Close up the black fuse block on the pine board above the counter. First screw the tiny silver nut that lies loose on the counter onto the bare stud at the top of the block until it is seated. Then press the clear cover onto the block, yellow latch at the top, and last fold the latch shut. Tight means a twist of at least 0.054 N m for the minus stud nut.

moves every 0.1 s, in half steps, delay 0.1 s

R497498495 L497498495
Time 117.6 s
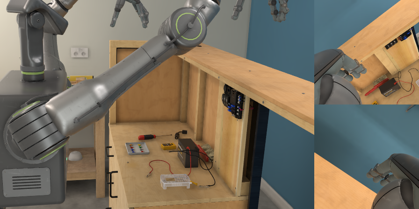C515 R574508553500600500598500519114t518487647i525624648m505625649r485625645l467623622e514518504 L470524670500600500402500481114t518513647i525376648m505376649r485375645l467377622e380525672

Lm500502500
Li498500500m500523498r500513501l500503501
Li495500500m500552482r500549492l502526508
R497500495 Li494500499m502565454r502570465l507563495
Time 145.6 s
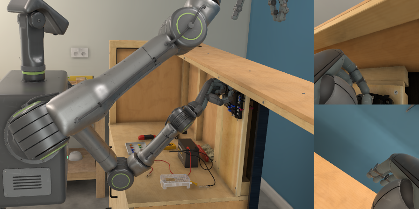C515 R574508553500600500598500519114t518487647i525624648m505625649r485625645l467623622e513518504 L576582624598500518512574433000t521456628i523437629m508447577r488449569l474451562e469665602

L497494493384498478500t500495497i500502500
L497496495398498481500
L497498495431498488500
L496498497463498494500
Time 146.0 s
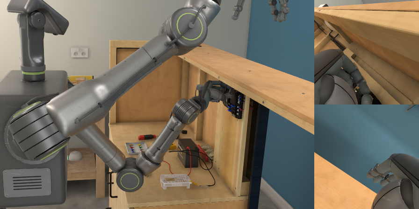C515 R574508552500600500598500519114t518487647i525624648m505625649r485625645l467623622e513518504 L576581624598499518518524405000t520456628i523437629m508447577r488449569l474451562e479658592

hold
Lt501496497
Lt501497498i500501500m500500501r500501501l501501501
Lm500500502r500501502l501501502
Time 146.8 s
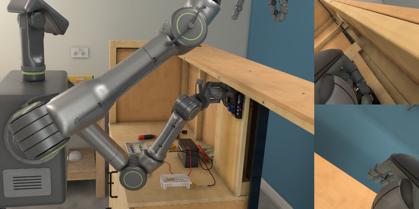C515 R574508553500600500598500519114t518487647i525624648m505625649r485625645l467623622e513518504 L576581624598500519519517403000t521456628i522437630m508448580r488451571l474452564e480657591

L442500496501502506500
L414508508504506515500
L394518527504510525500
L389530544506514534500
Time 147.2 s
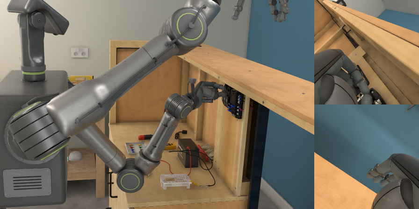C515 R574508552500600500598500519114t518487647i525624648m505625649r485625645l467623622e513518504 L565583624598506517515519403000t521456628i522437630m508448580r488451572l474452565e476661594

L400542554509516540500
L415554559511518544500
L429564561511518544500t501496498i500502499r500499499
L439570561510518546500t501495497i500503499m500499499r500499498l501500499
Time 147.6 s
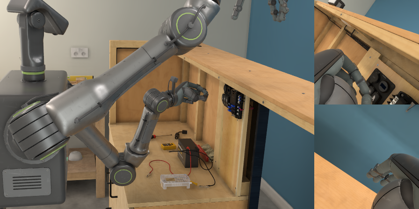C515 R574508553500600500598500519114t518487647i525624648m505625649r485625645l467623622e513518504 L550592634596527509502526403000t521456628i522437630m508448580r488451571l474452565e465662618

L447572562510518546500m500499498l501500498
L451574561510518546500r500499498
L453576563508518546500m500500498l500499499
L455576563508518546500m500500499r500499499l500499499
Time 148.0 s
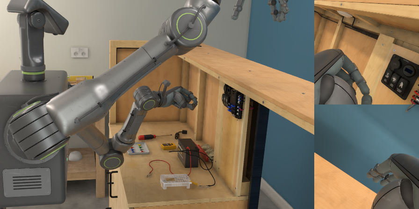C515 R574508553500600500598500519114t518487647i525624648m505625649r485625645l467623622e513518504 L542605644587549502485530406000t521456628i522437629m508447578r488450569l474451563e449656645

L455576563508518546500
L455576561508518546500
L455576561508518546500
L457576560510518546500
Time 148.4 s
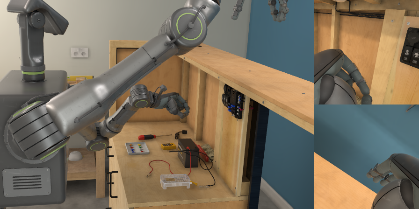C515 R574508553500600500598500519114t518487647i525624648m505625649r485625645l467623622e514518504 L535617653574567497471529409000t521456628i522437629m508447577r488449569l474451562e434648661

L457576562510518546500
L457576562510518546500
L457578562509518544500
L457578560509518544500
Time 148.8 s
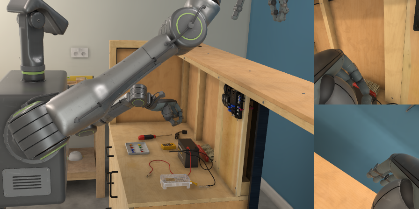C515 R574508553500600500598500519114t518487647i525624648m505625649r485625645l467623622e514518504 L528631663554584495455524414000t521456628i522437629m508447577r488449569l474451562e420636673

L459578560509516544500
L459578560509516544500
L459580560509516544500
L459584560511518544500
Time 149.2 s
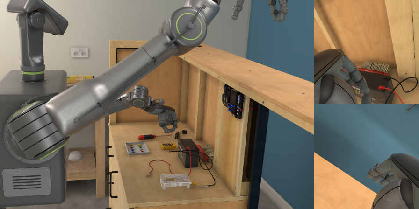C515 R574508553500600500598500519114t518487647i525624648m505625649r485625645l467623622e514518504 L520645673531595495442515420000t521456628i522437629m508447577r488449569l474451562e411629678

L460590556509516542500
L461598550510516538500
L465602539507512532500
L471604528506510523500
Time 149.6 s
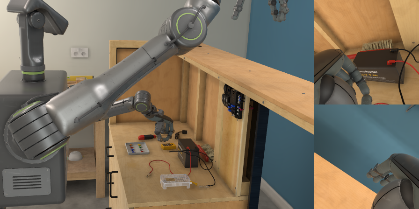C515 R574508553500600500598500519114t518487647i525624648m505625649r485625645l467623622e514518504 L513660682508600498433504426000t521456628i522437629m508447577r488449569l474451562e408630677

L477604514
L483604505503502507500
L486596500
L488584498
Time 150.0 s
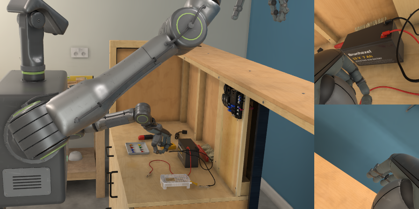C515 R574508553500600500598500519114t518487647i525624648m505625649r485625645l467623622e514518504 L509680685500600499430500429000t521456628i522437629m508447577r488449569l474451562e406642670

L492566497i500502500
L496546497t501497498i500501500m500500501r500501501l501501501
L496528497m500500502r500501502l501501502
L498512498m500500503
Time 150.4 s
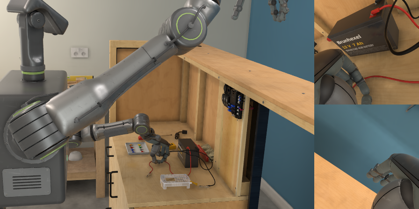C515 R574508553500600500598500519114t518487647i525624648m505625649r485625645l467623622e514518504 L508689685500600500430500429000t521456628i522437630m508447578r488450570l474452563e404648665

Lt501496498
hold
L498498498
hold
Lt501497499m500500501r500500501l500500501
Lt500499500i500501500m500500501r500500501
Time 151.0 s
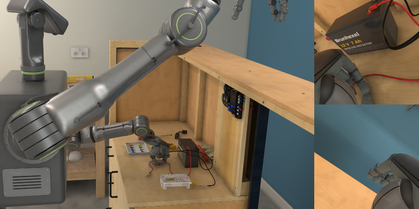C515 R574508553500600500598500519114t518487647i525624648m505625649r485625645l467623622e514518504 L508690685500600500430500428000t521456628i522437630m508447580r488450571l475452564e404649664

Lt500501500i500499500m500500499r500500499l500500499
Lm500500499r500500499l500500499
Lt500501500i500498500
Lt500502500
